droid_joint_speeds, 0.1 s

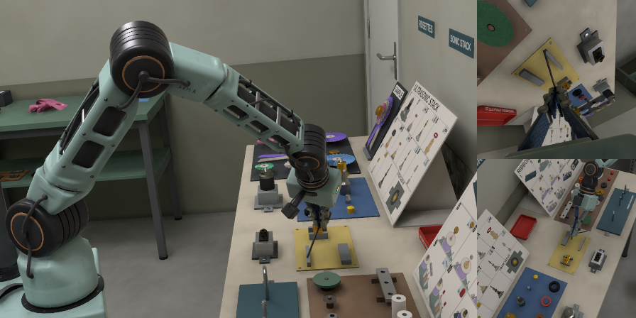R joints 40 36 40 106 25 34 -73, 580 79 93, 28 55 -79, -75 64 18, 3. Torso joints 273. Base. Camera 131 -1048 646, 23 92 -31, 96 -27 -10

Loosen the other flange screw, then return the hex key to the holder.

[0.12, 0.36, -0.21, -0.21, 0.76, 0.22, 1.11, 1.00, 0.000, 0.000, 0.000, 0.00]
